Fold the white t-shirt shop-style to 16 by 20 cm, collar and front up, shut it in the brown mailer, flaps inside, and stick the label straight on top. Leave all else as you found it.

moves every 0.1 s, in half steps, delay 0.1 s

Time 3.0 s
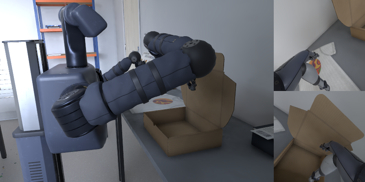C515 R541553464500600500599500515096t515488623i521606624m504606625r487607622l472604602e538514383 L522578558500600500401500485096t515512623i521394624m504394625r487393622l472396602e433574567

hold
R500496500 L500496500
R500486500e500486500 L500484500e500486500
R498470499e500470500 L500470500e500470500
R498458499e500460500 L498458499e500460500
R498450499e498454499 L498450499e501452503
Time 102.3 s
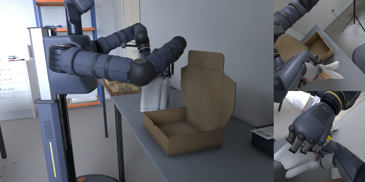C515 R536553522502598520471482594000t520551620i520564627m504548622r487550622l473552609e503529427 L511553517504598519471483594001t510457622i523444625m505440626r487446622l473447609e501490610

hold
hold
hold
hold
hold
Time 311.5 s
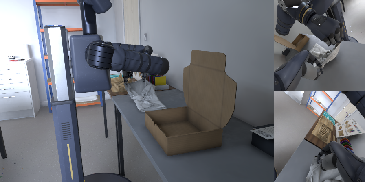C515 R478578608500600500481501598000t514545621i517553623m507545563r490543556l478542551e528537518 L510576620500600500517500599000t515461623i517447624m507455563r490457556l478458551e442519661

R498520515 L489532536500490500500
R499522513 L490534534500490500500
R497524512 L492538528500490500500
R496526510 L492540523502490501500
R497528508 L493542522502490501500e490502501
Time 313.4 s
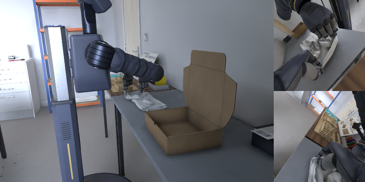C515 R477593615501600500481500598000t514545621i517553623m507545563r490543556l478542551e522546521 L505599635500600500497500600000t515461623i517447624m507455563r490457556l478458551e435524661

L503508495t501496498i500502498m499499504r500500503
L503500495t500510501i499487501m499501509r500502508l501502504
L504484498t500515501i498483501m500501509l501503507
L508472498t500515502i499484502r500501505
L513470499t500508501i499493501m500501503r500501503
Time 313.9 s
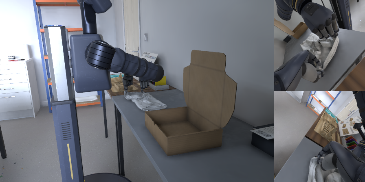C515 R477593615501600500481500598000t514545621i517553623m507545563r490543556l478542551e522546521 L506597634500600500497500600016t515474624i515432625m506456573r490459564l479461558e436524661

L515472498t500502500r500500502l500500502
L517474496r500500501
L519476496499502502500
L521480497500504500500
L524484496500506500500
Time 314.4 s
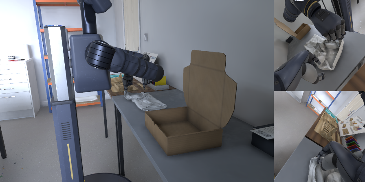C515 R477593615501600500481500598000t514545621i517553623m507545563r490543556l478542551e522546522 L511590633500600500499500600018t515476624i515430626m506457574r490460566l479461560e440523661

L528486494500508500500
L529488495500510500500
L529490495500512500500e542494494
L525492494500510500500
L521492497500506500500
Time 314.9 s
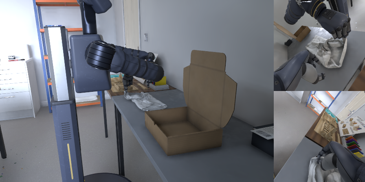C515 R477593615501600500481501598000t514545621i517553623m507545563r490543556l478542551e522547522 L519587632500600500508500600018t515476624i515430626m506457574r490460566l479461560e449522659

L511494498500504500500
hold
hold
Lt500501500
R498502499 L491502492500502500500
R497502498 L482506484500504500500t500501500i500499500
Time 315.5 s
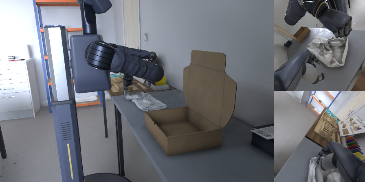C515 R477593615501600500481500598000t514545621i517553623m507545563r490543556l478542551e522547522 L520587632500600500510500599018t515477624i515430626m506457574r490460566l479461560e450522659

R494502494 L471508475500506500500
R493502493 L464508468500508500500t500502500i500499500
R493502493 L461510464500508500500
R492502495e493516496 L463512465500508500500i500499500
R493504496 L465516469500508500500
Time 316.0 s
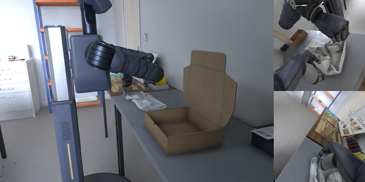C515 R475594613501600500481501598000t514545621i517553623m507545563r490543556l478542551e521549521 L511589624500600500517500599021t515478624i515429626m506457574r490460566l479461560e444523660

R495504497 L469522473500506500500
R498502496 L480536480
R497502498 L488544485
L492540490
L494530494
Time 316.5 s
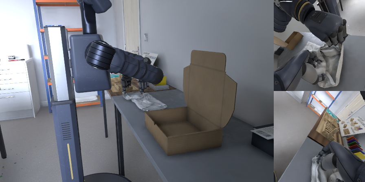C515 R474595613500600500481501598000t514545621i517553623m507545563r490543556l478542551e521550521 L505598618500600500520500598021t515479624i515428626m506457574r490460566l479461560e443525660

R498500499 L498516496
hold
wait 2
Lt500498500i500502500
Lt500493499i500507499l500500499
Lt501484497i502516496m500500497r500500497l500500498
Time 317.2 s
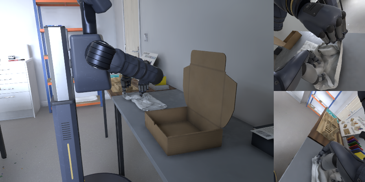C515 R474595613501600500481500598000t514545621i517553623m507545563r490543556l478542551e521550521 L505601617500600500520500598020t515478624i515429626m506457574r490460566l479461560e443526660

Lt502479494i503521493l501500497
Lt501487496i502513496m500500497r500500497l501499497
Lt500494499m500500497r500500497
Lt500498500i500502500m500500497r500500497l501499498
Lt501491498i501508498m500500497r500500497l500500498
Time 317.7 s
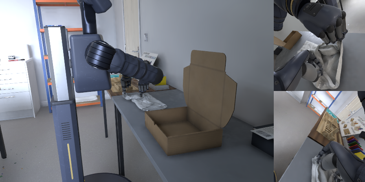C515 R474595613501600500481500598000t514545621i517553623m507545563r490543556l478542551e521550521 L505601617500600500520500598000t516461621i517446621m506457569r490460562l479460556e443526660

Lm500500497r500500497l500500498
Lt501487495i502513495m500500497l500500498
Lt501486495m500500497r500499498l500499498
Lt501484494i502516494r500499498l500499498
Lt502483493i502516493m500499498
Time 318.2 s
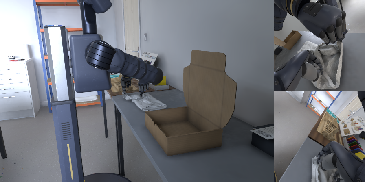C515 R474595613501600500481500598000t514545621i517553623m507545563r490543556l478542551e521550521 L505601617500600500520500598000t516461622i517447623m506457564r490459557l479459552e443526660

Lt502482493i503517493r499499499l500499499
Lt502481492i503517492m500499499
Lt502480492r500499499
Li503518492r500499499
Lr500499499
Li502519491
Lt501479491
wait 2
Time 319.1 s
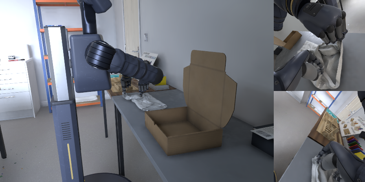C515 R474595613501600500481500598000t514545621i517553623m507545563r490543556l478542551e521550521 L505601617500600500520500598000t516461623i518448624m506455563r490457556l478458551e443526660

hold
L500492500
L502482501
L503472499
L504464498i503519491e496482502
L506462499
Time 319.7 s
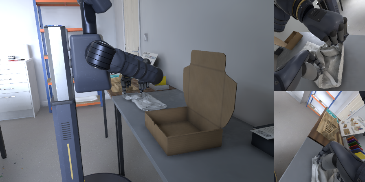C515 R474595613500600500481500598000t514545621i517553623m507545563r490543556l478542551e521550521 L505595617500600500520500598000t516461623i517448624m506455563r490457556l478458551e442524660

L509466501
L513466499t503478491
L515466498
L517468499
L517468499i504520491
